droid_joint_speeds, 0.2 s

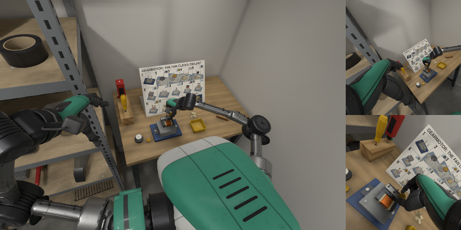R joints 100 37 -80 105 65 -76 51, 544 -33 117, -1 0 -100, 94 33 -1, 5, tips 16 34 124, 16 62 125, 7 45 63, -10 43 56, -22 42 51. L joints 120 71 -28 112 114 -110 52, 277 255 457, 14 -37 -92, -96 17 -22, 96, tips 15 12 123, 21 -106 124, 4 -106 125, -12 -107 122, -28 -104 102. Torso joints 212. Base. Camera -25 159 850, 59 -21 -77, -21 -97 11

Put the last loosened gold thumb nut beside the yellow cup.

[-0.06, 0.07, 0.09, -0.07, 0.28, 0.23, -0.73, 1.00, 0.000, 0.000, 0.000, 0.000, 0.000, 0.000, 0.000, 0.000, 0.000, 0.000, 0.000, 0.000, 0.000, 0.000, 0.000, -0.01, 0.02, 0.01, 0.00, 0.01, 0.00, -0.01, 0.00, 0.000, 0.000, 0.000, 0.000, 0.000, 0.000, 0.000, 0.000, 0.000, 0.000, 0.000, 0.000, 0.000, 0.000, 0.000, 0.000, 0.000, 0.000, 0.00]
